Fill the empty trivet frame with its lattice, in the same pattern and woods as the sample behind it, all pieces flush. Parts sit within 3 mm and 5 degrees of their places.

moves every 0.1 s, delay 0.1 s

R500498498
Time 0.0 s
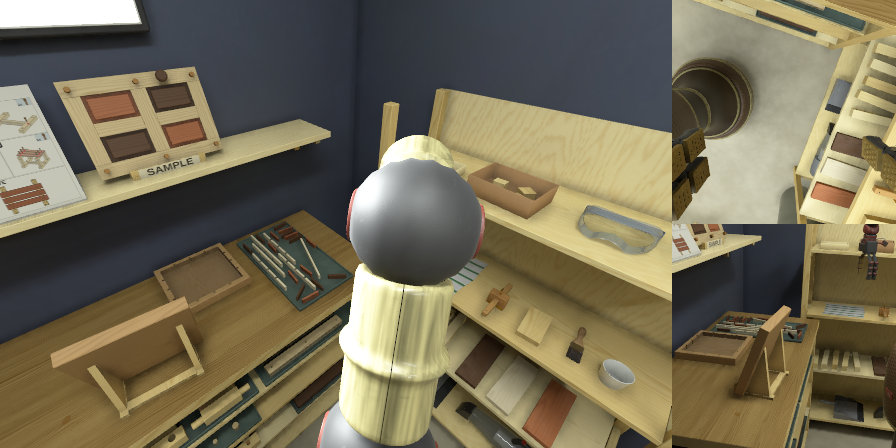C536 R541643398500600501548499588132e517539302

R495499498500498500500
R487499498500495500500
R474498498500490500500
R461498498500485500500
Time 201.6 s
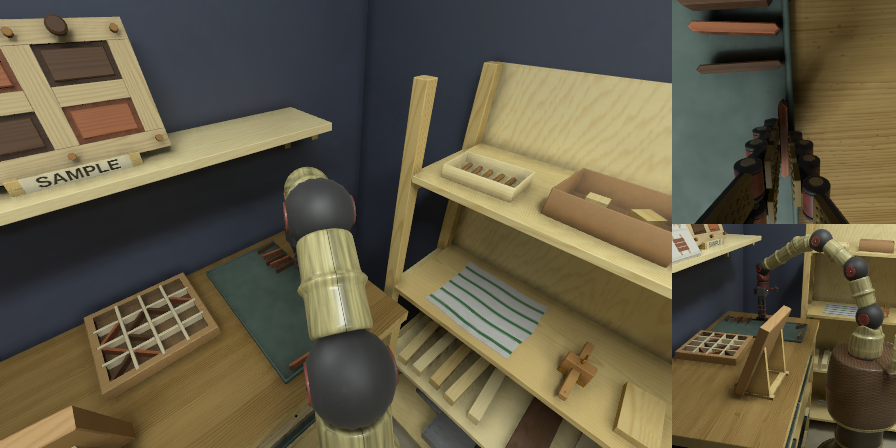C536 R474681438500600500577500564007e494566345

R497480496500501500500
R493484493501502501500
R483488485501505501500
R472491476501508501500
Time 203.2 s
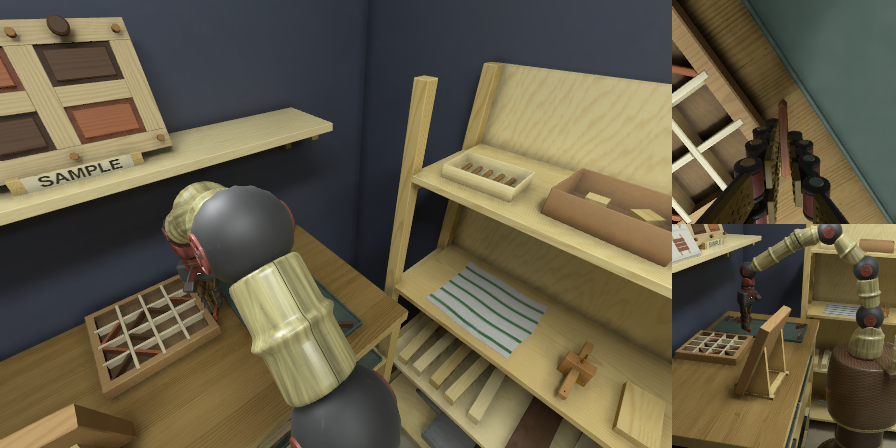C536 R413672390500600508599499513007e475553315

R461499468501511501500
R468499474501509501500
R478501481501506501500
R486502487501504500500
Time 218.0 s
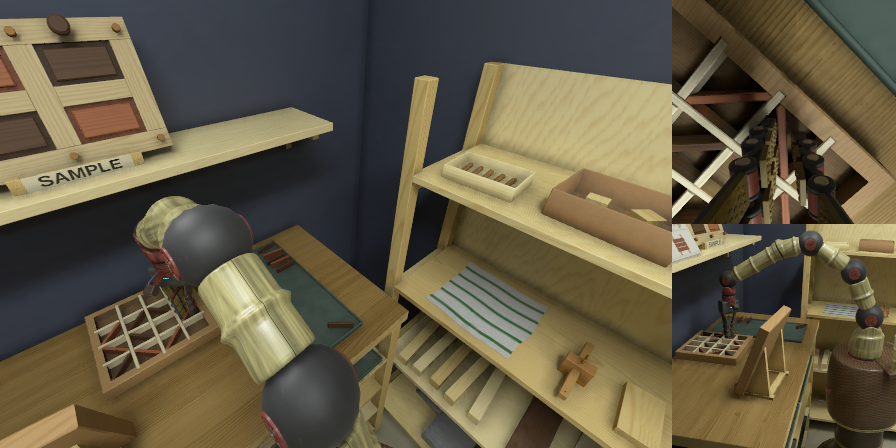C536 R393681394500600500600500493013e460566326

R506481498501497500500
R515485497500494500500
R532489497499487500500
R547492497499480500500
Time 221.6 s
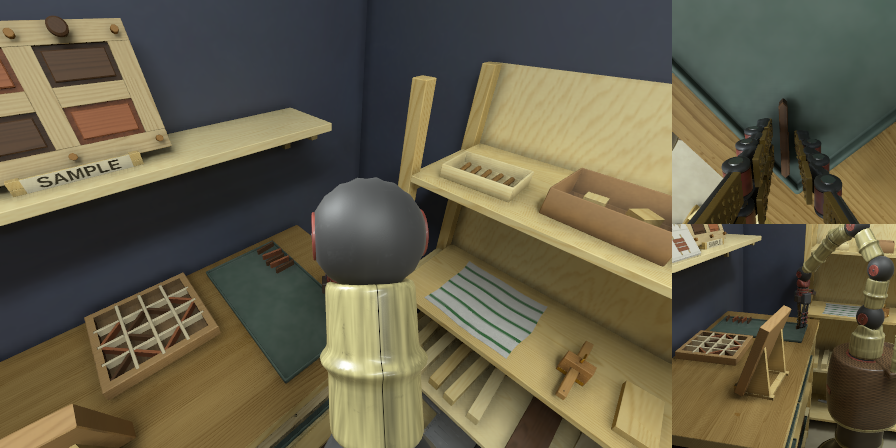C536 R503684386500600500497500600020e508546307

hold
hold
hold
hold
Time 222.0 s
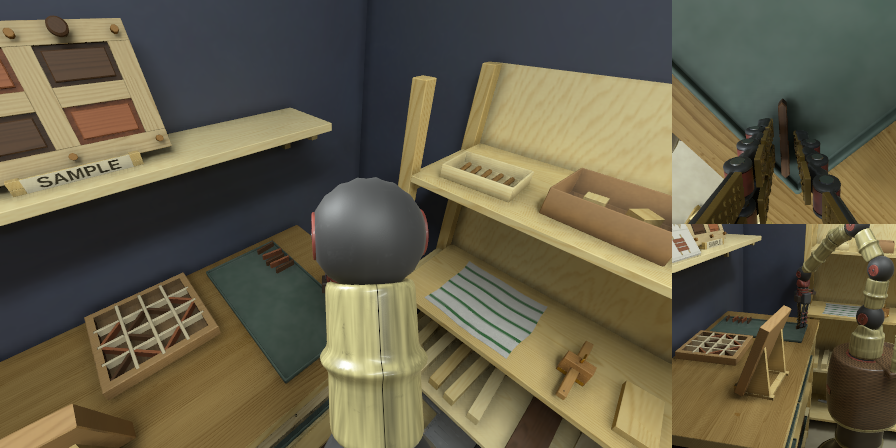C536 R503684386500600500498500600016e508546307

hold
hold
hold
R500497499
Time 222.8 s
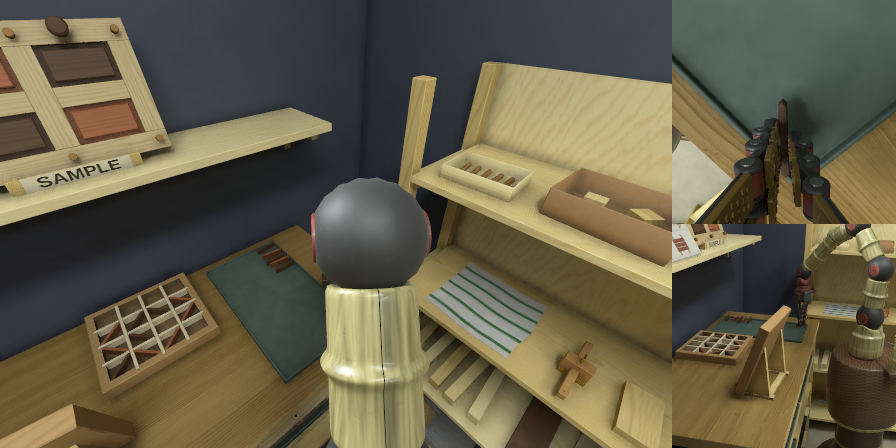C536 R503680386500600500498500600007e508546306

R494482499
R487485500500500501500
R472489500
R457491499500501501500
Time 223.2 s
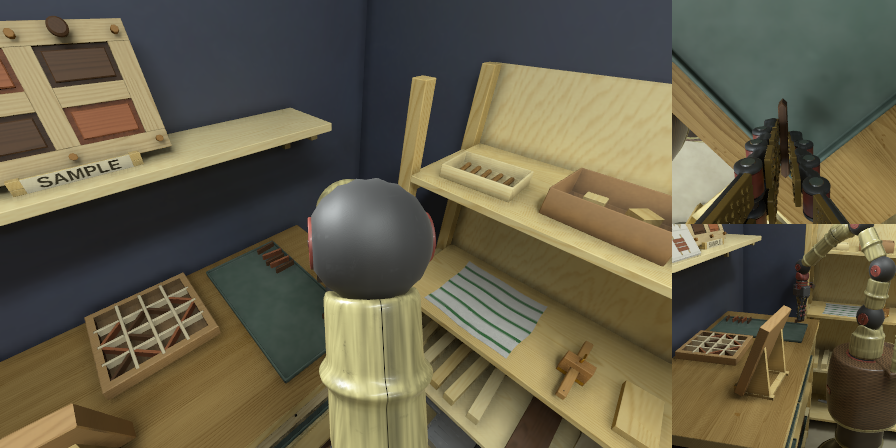C536 R499673387499600500498500600007e508544302

R444494496500502501500
R437497492500502502500
R435499488500502503500
R434499486500502503500
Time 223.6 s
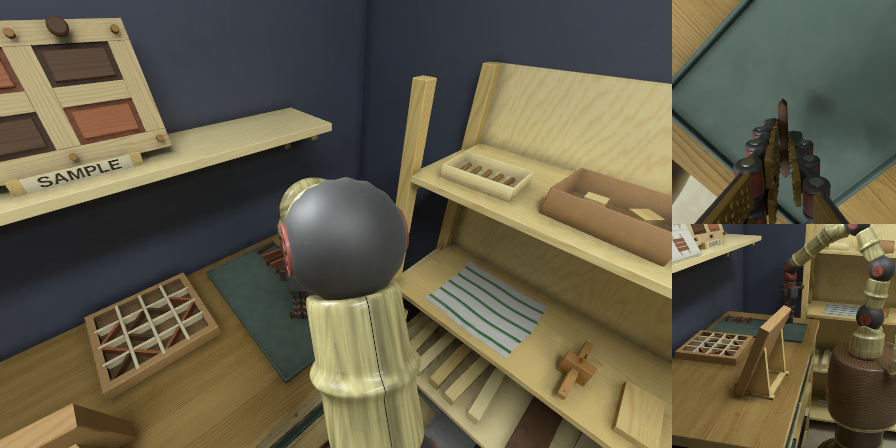C536 R471672384499600500501500600007e501544302

R435498485500502503500
R435499484500502503500
R435499484500502503500
R434498485
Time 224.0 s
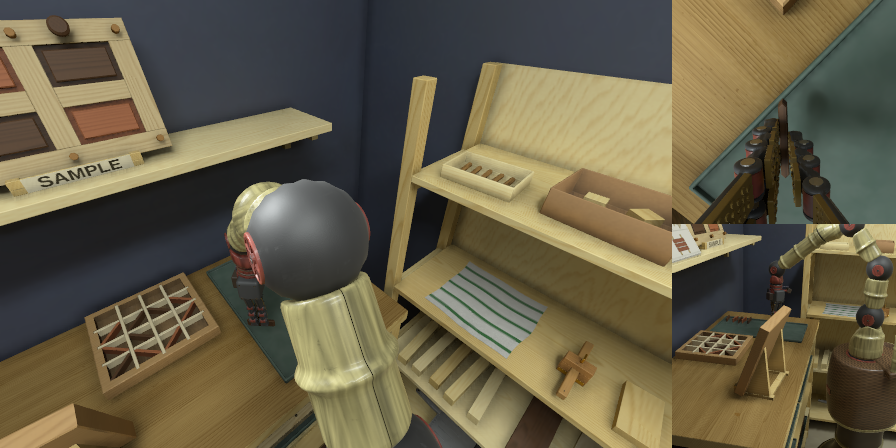C536 R446672379497600500503500600007e495545303

R434499488500501502500
R433499491500502502500
R433499494500502503500
R433499497
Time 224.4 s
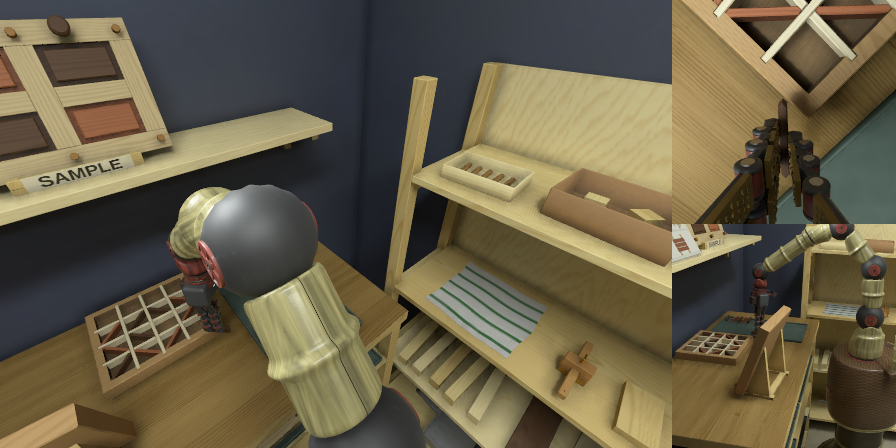C536 R414672374495600501506500600007e480549308

R434499500500500503500
R433499504
R433499507500501503500
R434499510
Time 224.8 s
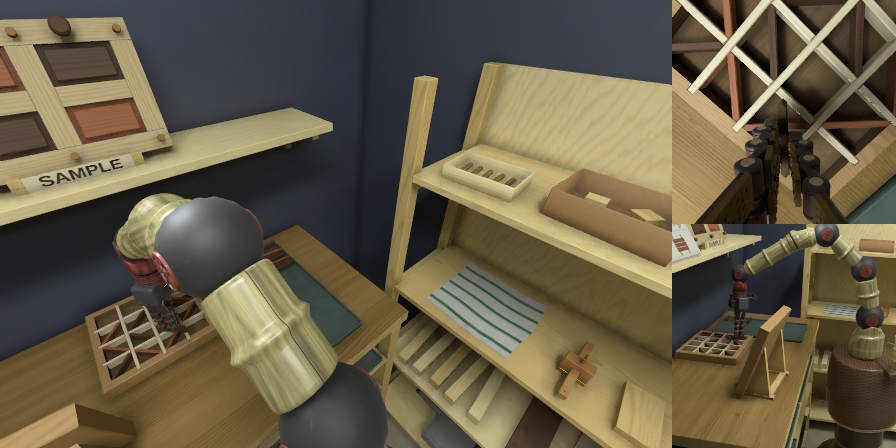C536 R389672375494600500506500600007e468555313

R435499512
R435499514500500503500
R438499515
R443500516501500503500
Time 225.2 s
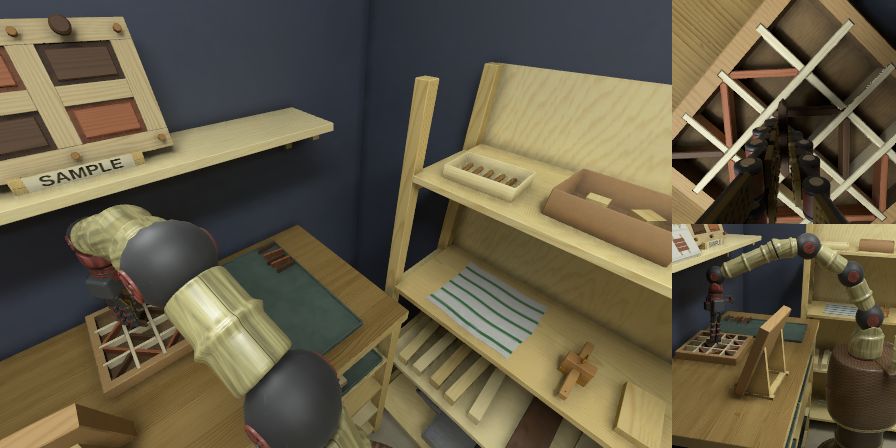C536 R361672380492600500507501600007e450568320

R451501514
R462501512501500503500
R474501509
R484500506
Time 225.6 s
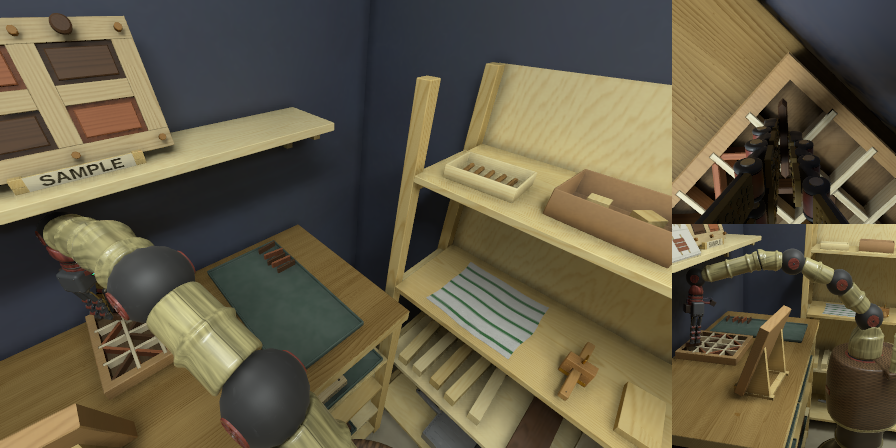C536 R342673385490599500507500600007e436584326

R493500503
hold
R501499500500500501500
hold
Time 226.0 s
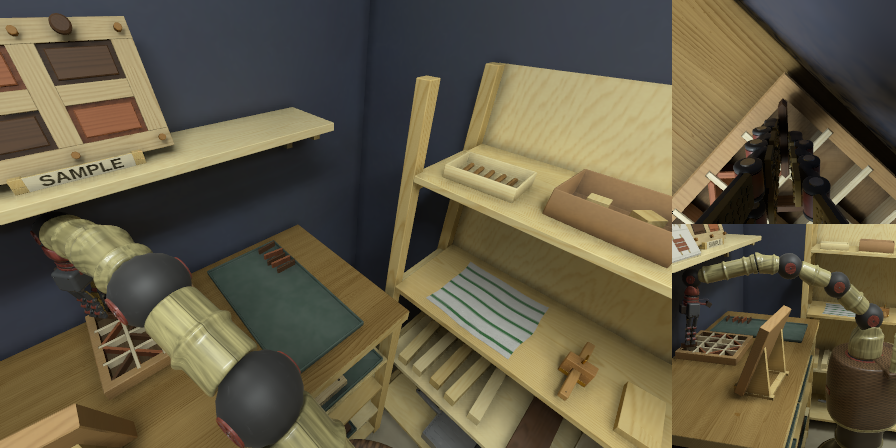C536 R338673386489599501507500600007e433589328

hold
R502501501
R502503501
R502504501
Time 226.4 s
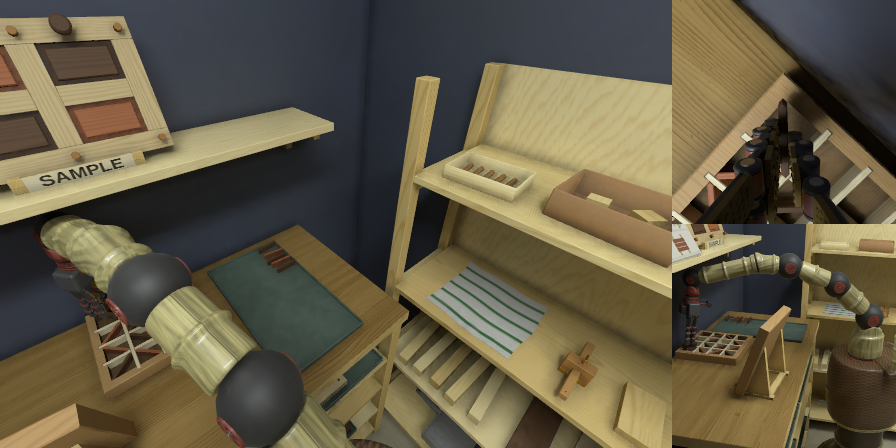C536 R338674387488599501507500600007e433589328

R503503500
R505502499
R505500499
R503500500500500498500
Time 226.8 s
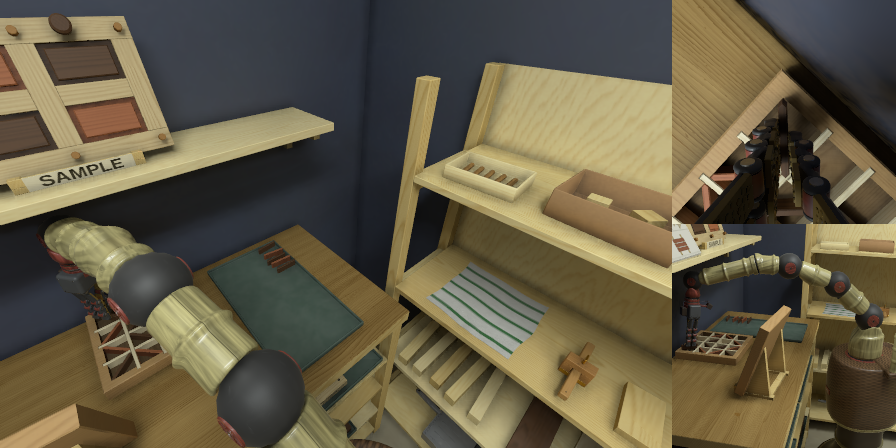C536 R339676387488599501507500600007e434589328

R501502499500500494500
R499504499500500493500
R499505499500500494500
R501503500499500495500
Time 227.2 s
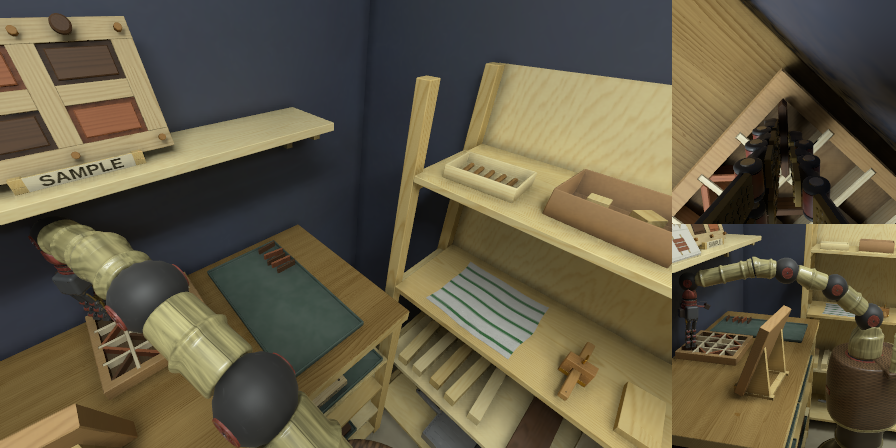C536 R339677387496600500507500600007e430593329

R501503500
R501503500500500499500
R501503499
R502502499
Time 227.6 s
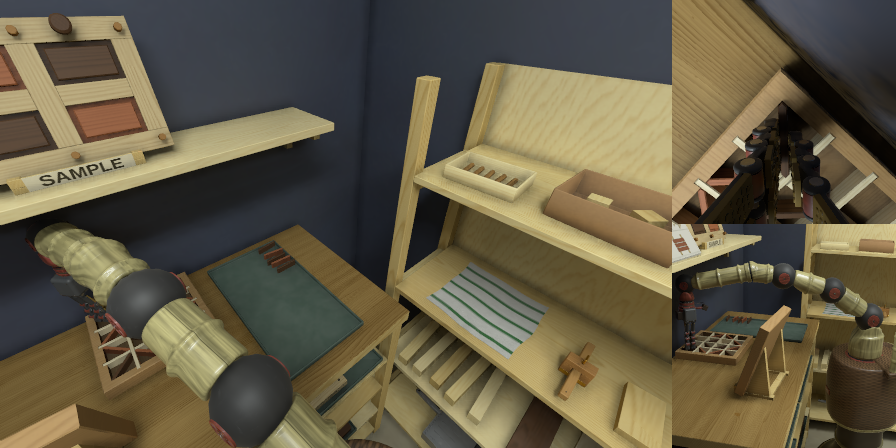C536 R338679387500600500507500600007e427599330

R502503499
R501502500
hold
R502499499
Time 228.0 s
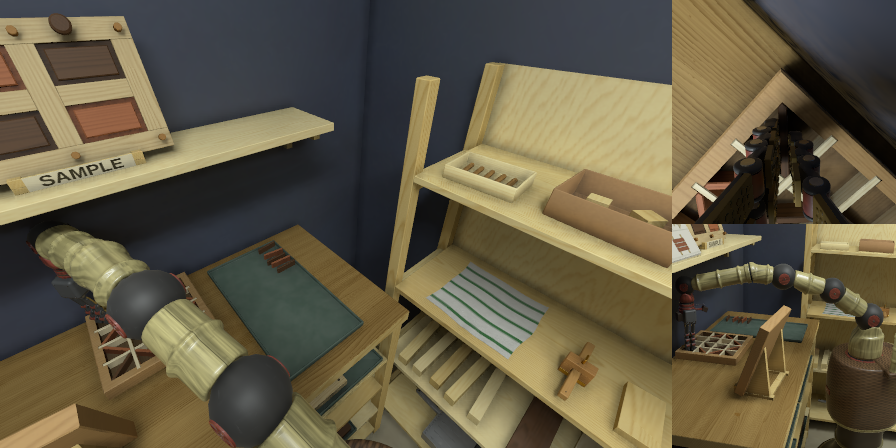C536 R338681387500600500507500600007e427600330

hold
R502498499500500500510
R502498499500500500506
hold
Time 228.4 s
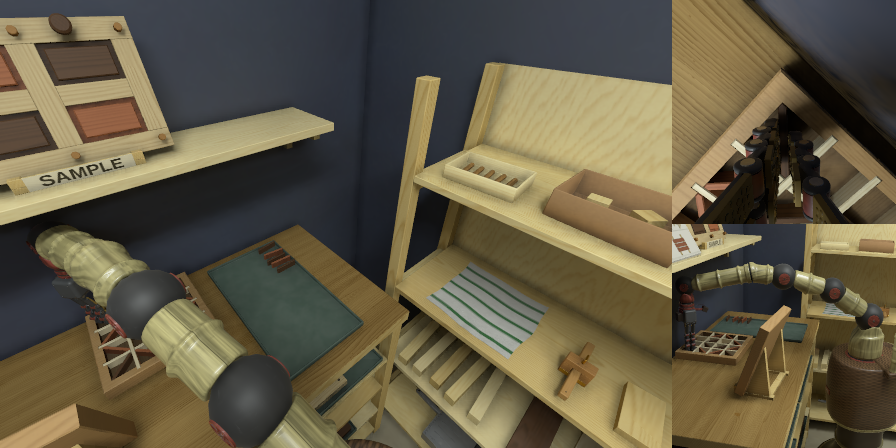C536 R338681387500600500507500600007e427599330

hold
hold
hold
hold
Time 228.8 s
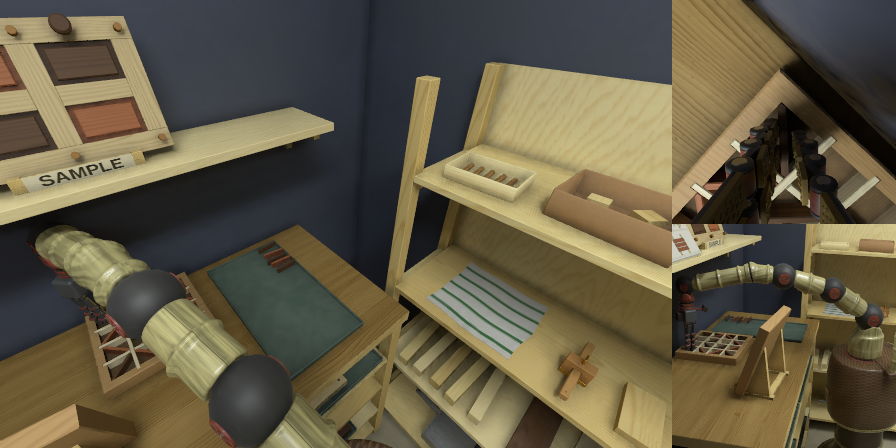C536 R338681387499600500507500600013e427599330

R502494499
R502487499
R504481496500502500500
R507480491500504500500
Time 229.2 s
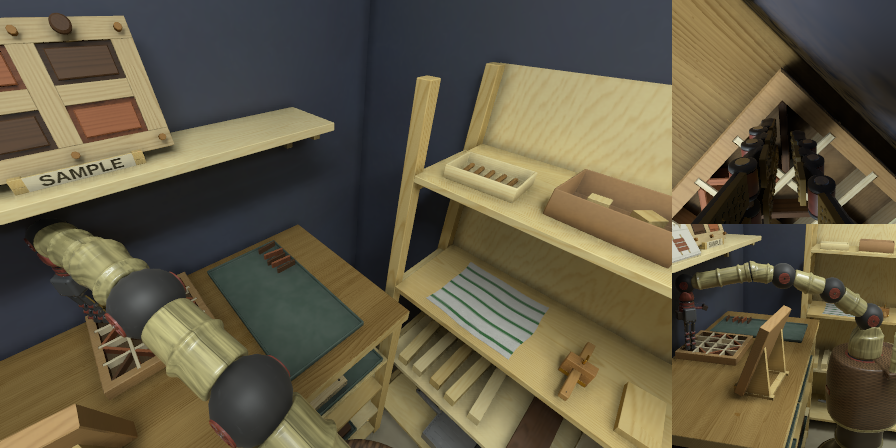C536 R338678387499600500507500600013e427599330

R518486486500510500500
R532492483500518500500
R545494487500525500500
R557495500500530500500
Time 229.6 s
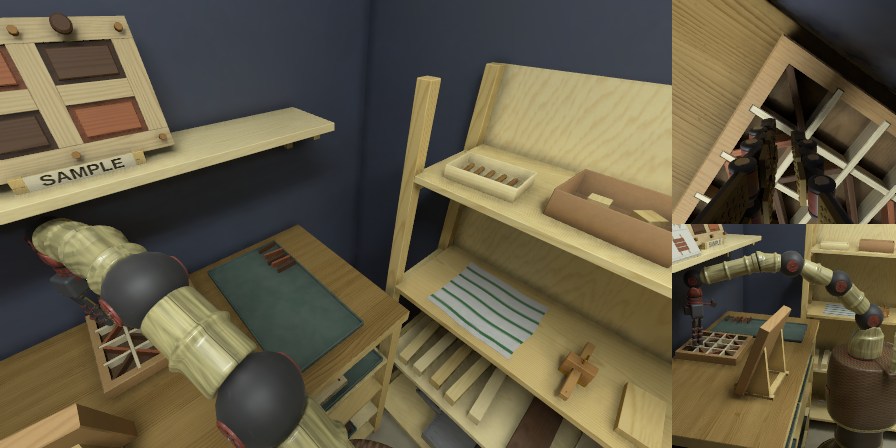C536 R348673381499600501527500596013e434586325

R565498515499533500500
R565499527499532500500
R562499535500531499500
R559499540500529499500
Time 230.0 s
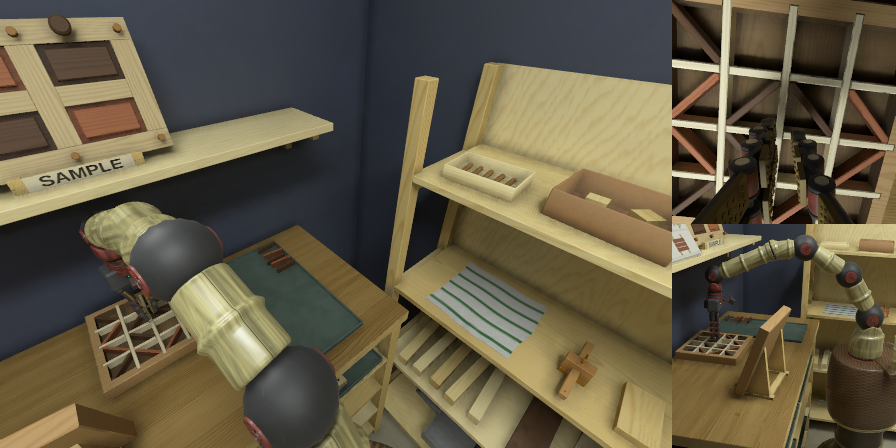C536 R377673391499600501572500569013e453569325

R556498543500529499500
R554498546500528499500
R551498548500528499500
R549499550500528499500
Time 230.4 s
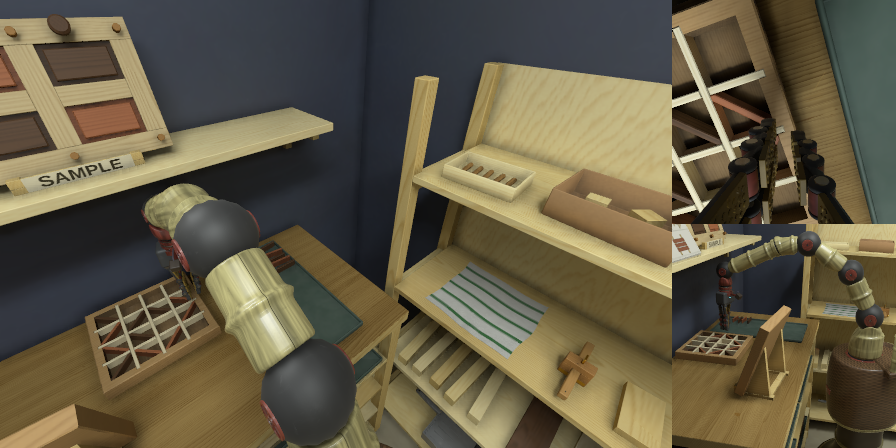C536 R397673408499600500593501538013e461567331

R547498552501528499500
R544498554501528499500
R541498556501529499500
R538498558501529499500
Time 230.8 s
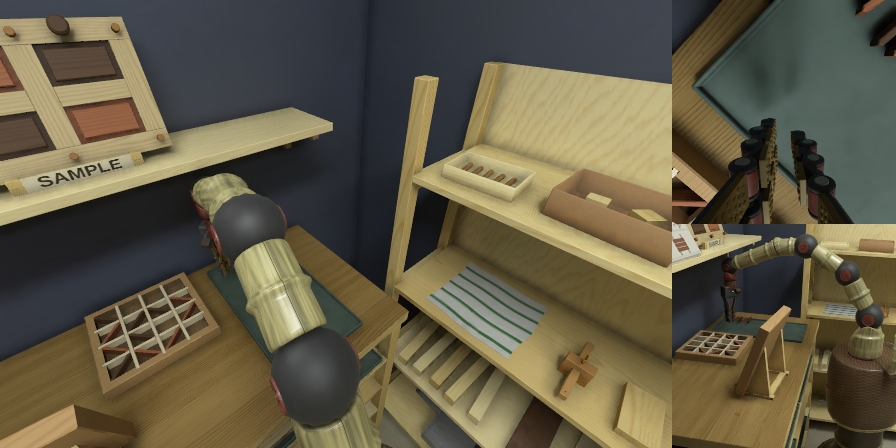C536 R419673434500600500600500490013e470574347

R534499559501530500500
R529499559501530500500
R523500555501528500500
R516504547501524499500
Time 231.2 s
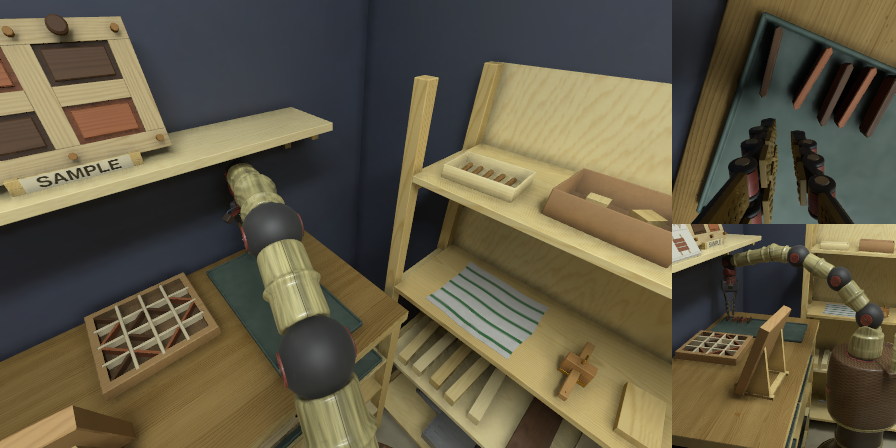C536 R431673457500600499588500453013e472586359

R509508535501519499500
R504511521501512500500
R501508509502505500500
R500502501
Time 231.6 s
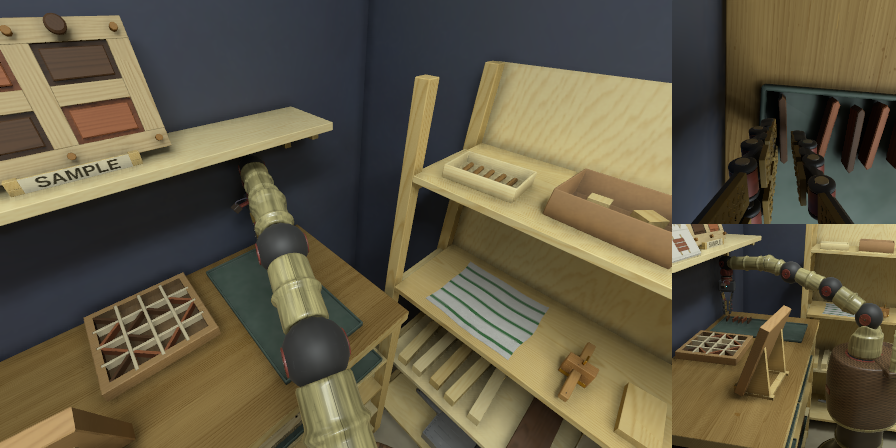C537 R435678470500600499574499433013e473607371

R500499497501500500500
hold
hold
hold
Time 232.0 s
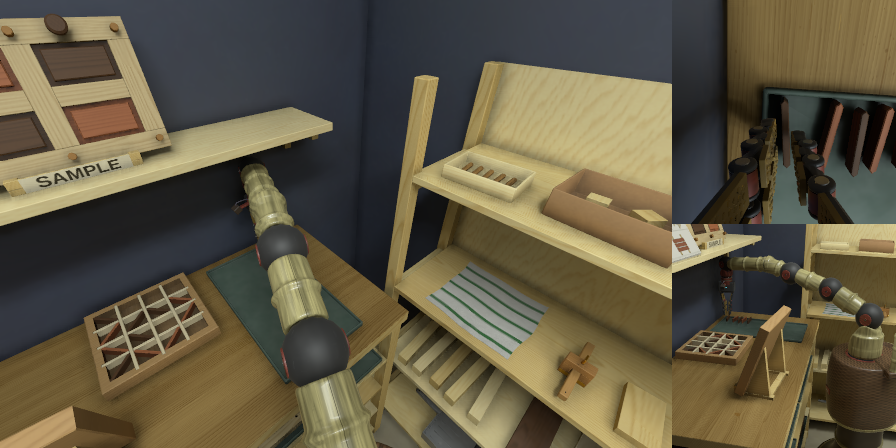C536 R435678471500600500574500432013e473608372

hold
R501497495
hold
hold
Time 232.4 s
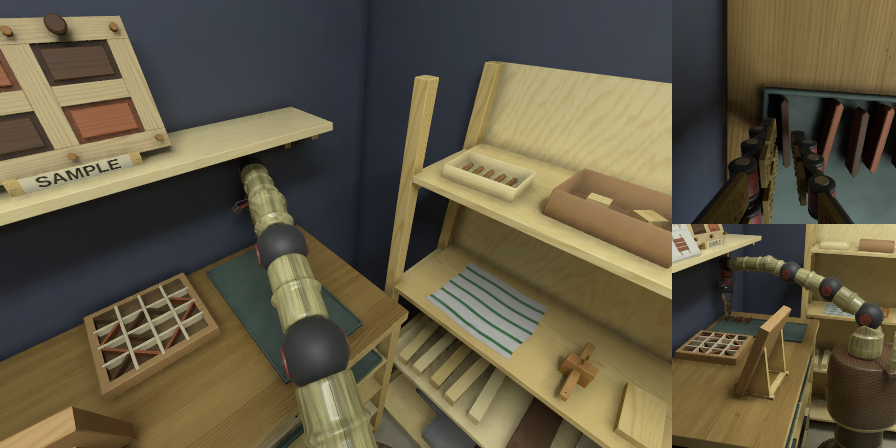C536 R435678470500600500574500433013e473607372

hold
R501502497500500500507
R501505497
R501507497
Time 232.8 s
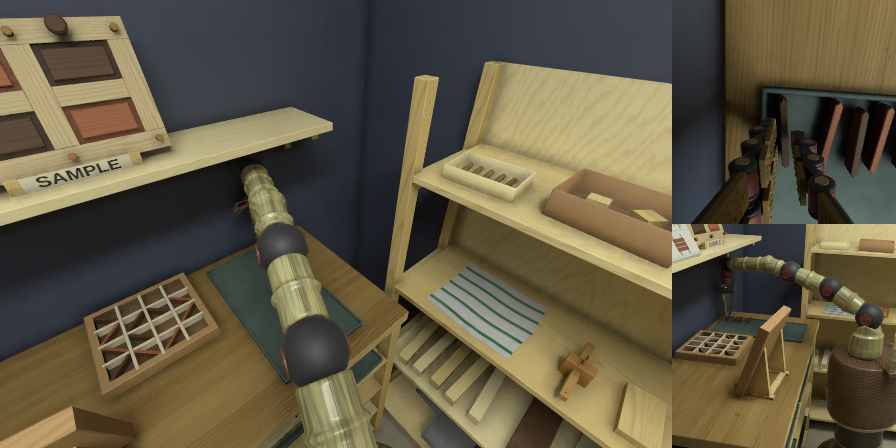C536 R435680470500600500574500433013e473608372

R501506498
R501506497
R502505497
R501502497
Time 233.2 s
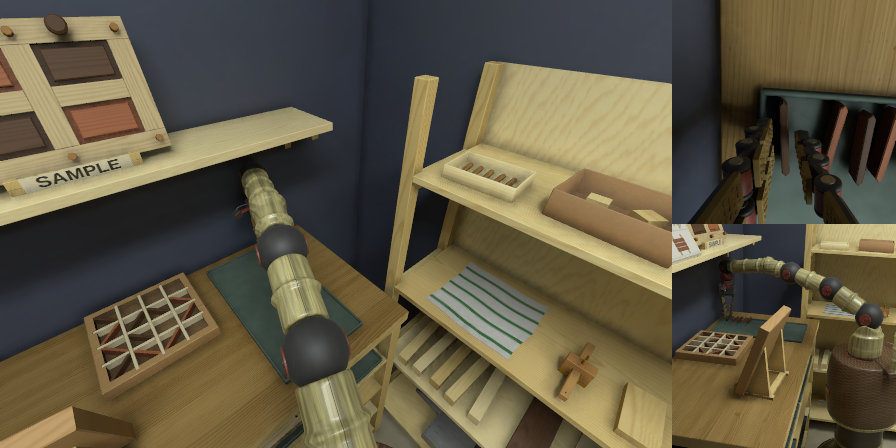C536 R435683470500600500574500433020e473608372

R501499498
hold
hold
hold
R501498497500500500480
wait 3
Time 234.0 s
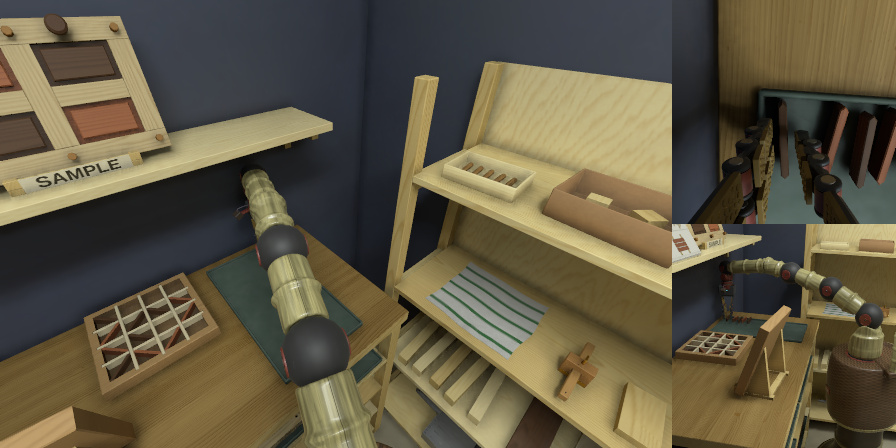C536 R435684470500600500574499433020e473608372

hold
hold
hold
hold
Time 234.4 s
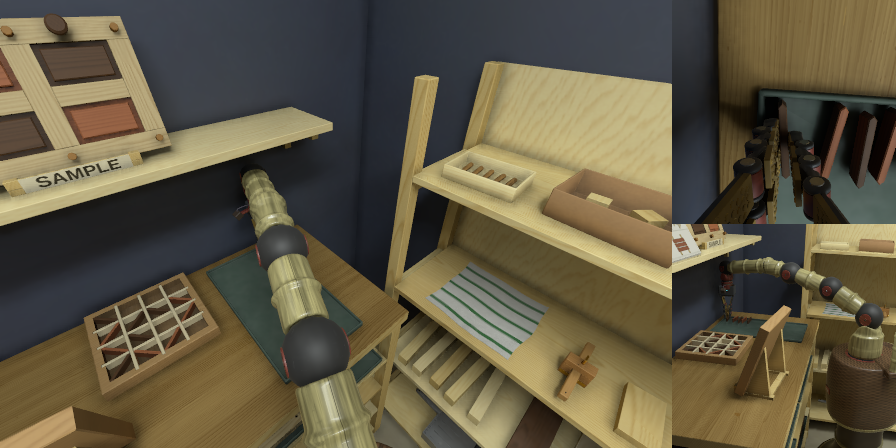C536 R435684470500600500574499433007e473608372

R501497498
R501491498
R501485498
R501480497
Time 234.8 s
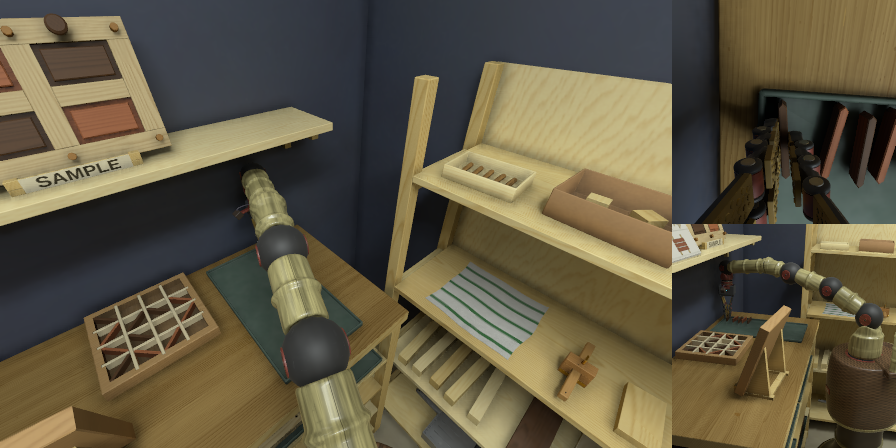C536 R435682470500600500574500433007e473608372

R501480496
R503481492501499500500
R507485485501497499500
R510488475501494499500
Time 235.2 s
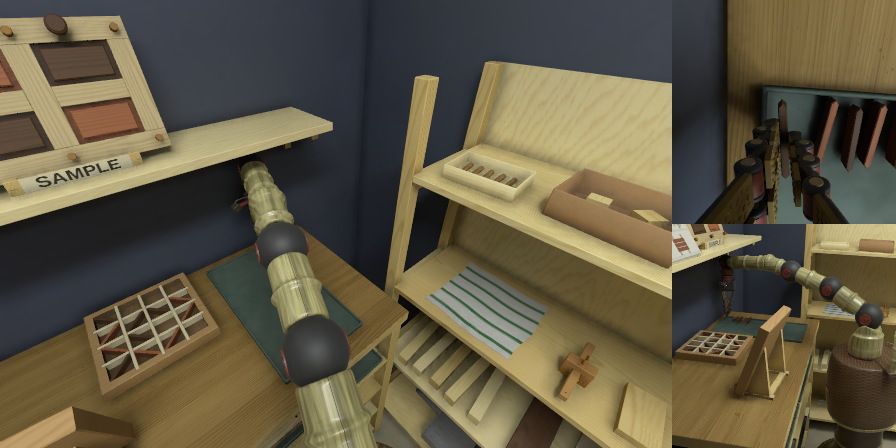C536 R435675469500600500574500433007e473604370

R512491466501492499500
R509493457501490500500
R501495447501487500500
R491497441501486499500
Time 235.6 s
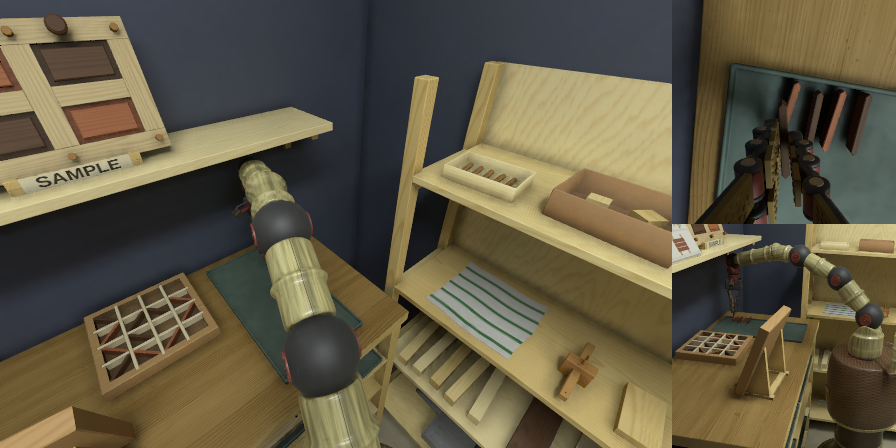C536 R439672454501600503583501444007e477577353

R478498440500486498500
R467498443500487499500
R459499447500489499500
R455498450500490500500
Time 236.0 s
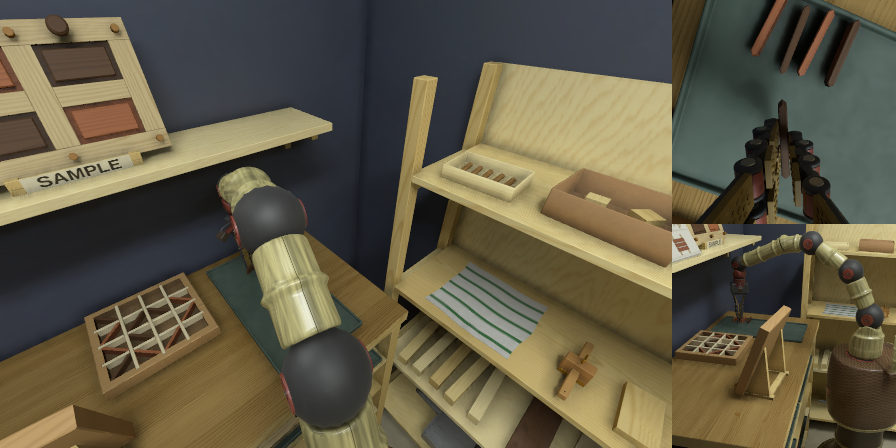C536 R430672432502600505592500460007e475567341

R452497453501491500500
R450498454501491500500
R449498454501491500500
R451498455501491500500
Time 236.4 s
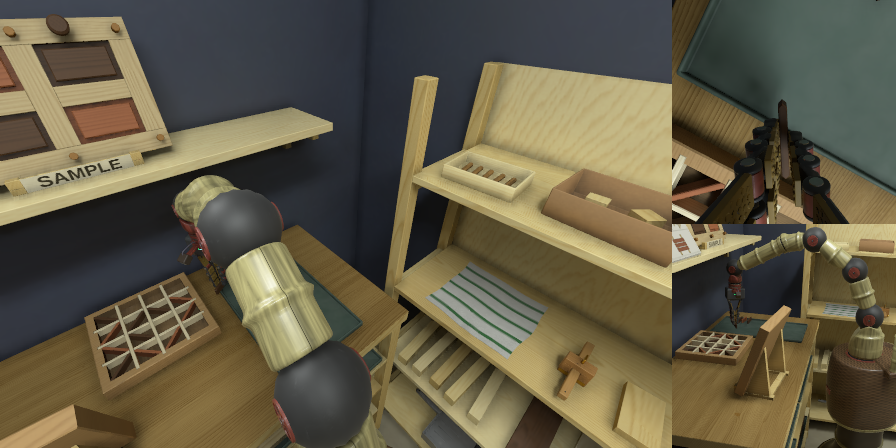C536 R410672412502600507596500473007e468563330

R454497456501491501500
R458498458501492501500
R466499464501493500500
R474501471501494500500
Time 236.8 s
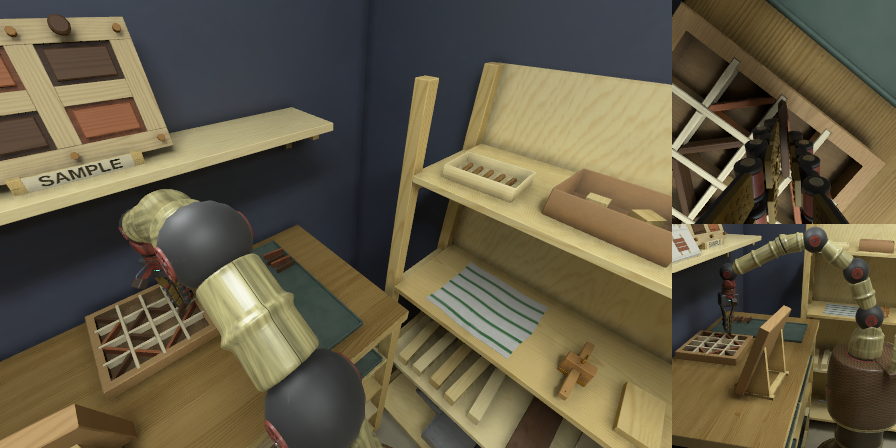C536 R388672392501599510599500487007e459562320

R483502480500496501500
R491502487500497501500
hold
R500499498
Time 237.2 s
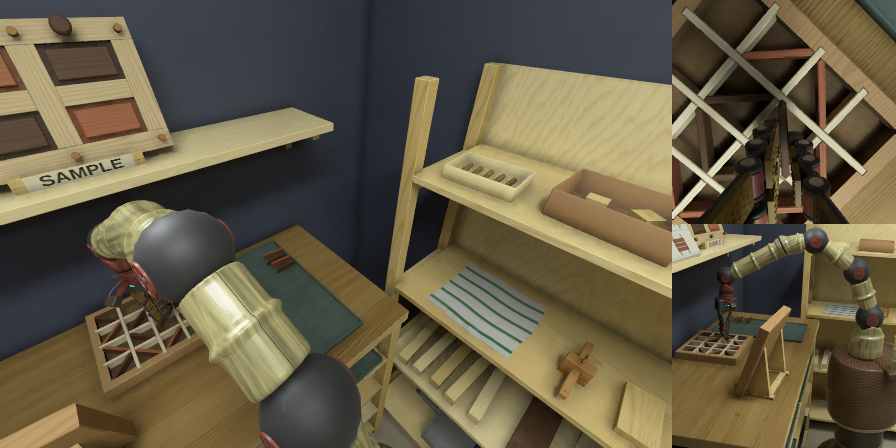C536 R381673384501599511600500493007e457562317

R501498500
hold
R501498500
hold
R501498501
R501498502
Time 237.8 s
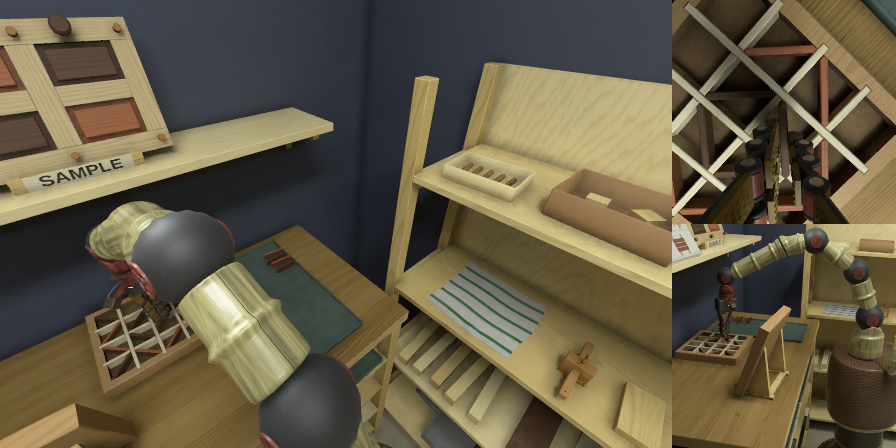C536 R381673384501599511600500493007e457562317

hold
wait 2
R501500499
R501502498
R501504498
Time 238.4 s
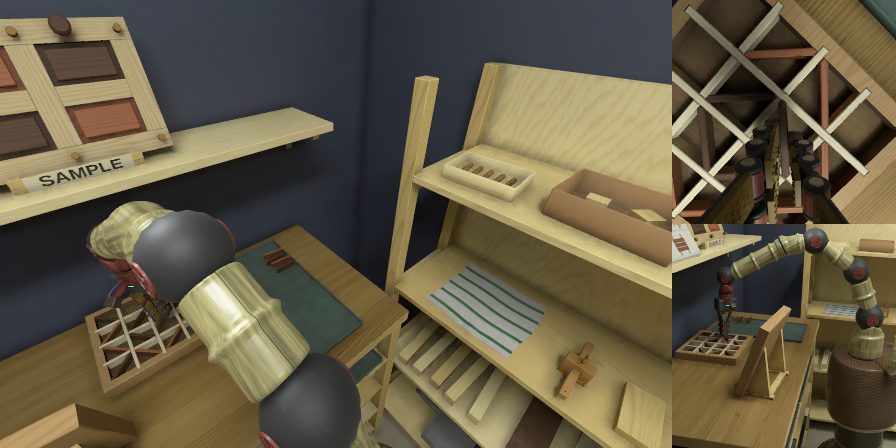C536 R381673385500599511600500493007e457562317

R501504498501500500500
R501503498
R500502497
R500501496
